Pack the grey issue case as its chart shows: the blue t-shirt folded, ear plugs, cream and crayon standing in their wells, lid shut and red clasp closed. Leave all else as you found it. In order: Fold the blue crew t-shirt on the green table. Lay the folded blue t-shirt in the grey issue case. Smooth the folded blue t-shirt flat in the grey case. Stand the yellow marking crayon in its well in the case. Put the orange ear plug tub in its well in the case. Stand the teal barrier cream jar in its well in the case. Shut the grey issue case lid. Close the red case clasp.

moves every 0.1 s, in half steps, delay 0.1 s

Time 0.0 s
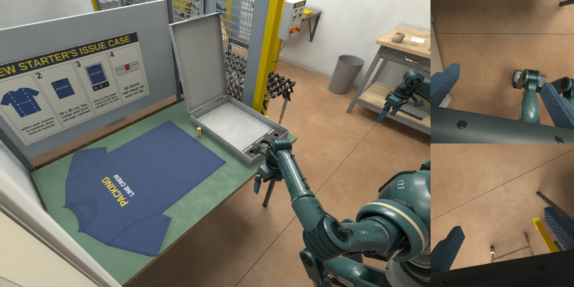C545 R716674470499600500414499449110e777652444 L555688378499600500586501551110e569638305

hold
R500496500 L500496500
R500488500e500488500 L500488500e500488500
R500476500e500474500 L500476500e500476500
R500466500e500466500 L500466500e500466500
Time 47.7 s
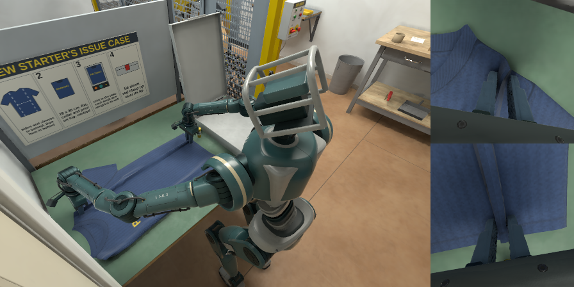C545 R466727479496600497429499570014e541659472 L357726367485598488429498570014e431666340

R505508497 L503508494498500498500
R505508495498500500496 L503508496500500500497
R507508495498500500500 L505508495
R507508497 L505508495
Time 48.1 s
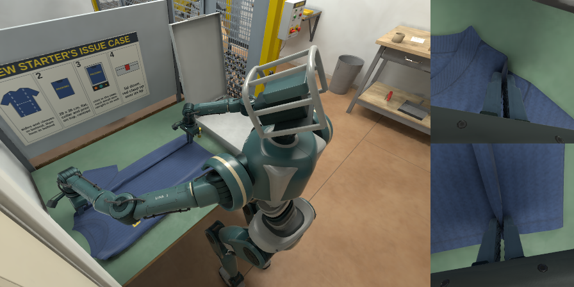C545 R467727479496600497429499570005e542658473 L358726366485598488429498570004e431666338

R505510497 L503508494
hold
hold
hold
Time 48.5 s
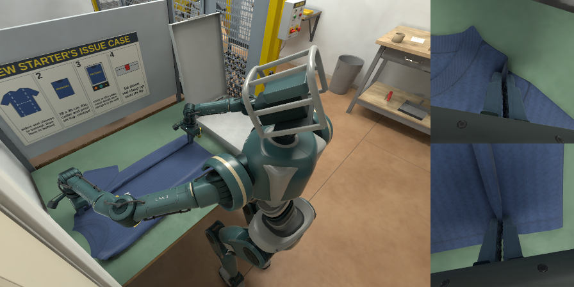C545 R467728478495600497429499570005e542658474 L358726366485598488429498570004e432666336

hold
hold
R502508498
hold
R502510498
hold
hold
L500510498
hold
L500508498
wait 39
L500510498
hold
L500508498
hold
hold
hold
hold
hold
hold
hold
hold
hold
R502506498 L500506498
hold
L500504498
hold
hold
hold
hold
hold
hold
R500500500500500500500
hold
R500502500500500500495
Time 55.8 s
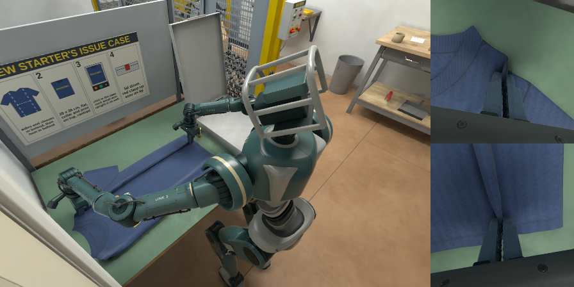C545 R468727478496600497429499570004e543658474 L358726366485598488429498570004e432666336

hold
R500502500500500500505 L500504498498500500505
hold
hold
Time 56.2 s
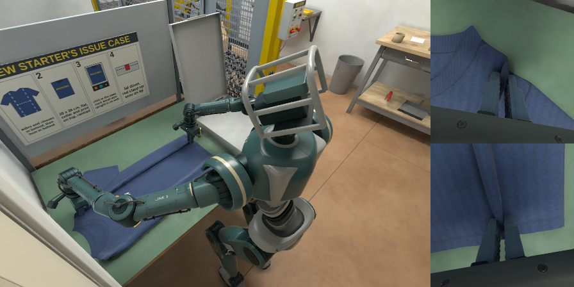C545 R468727478495600497429499570008e543658474 L359726366486598487429499570008e432666336

hold
R500502500500500500495 L500504500500500500495
hold
hold
hold
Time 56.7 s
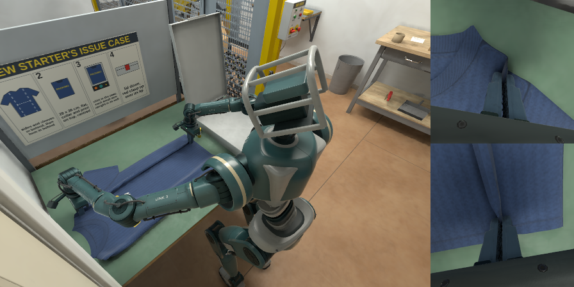C545 R468727478495600497429499570003e543658474 L359726366485598487429499570004e432666336

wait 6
R502494498498500498500 L502496498500500498500
R505484495 L505484495498502498500
R510472492498500498500 L508470489
R512464488 L512462488
R515460486 L515460486
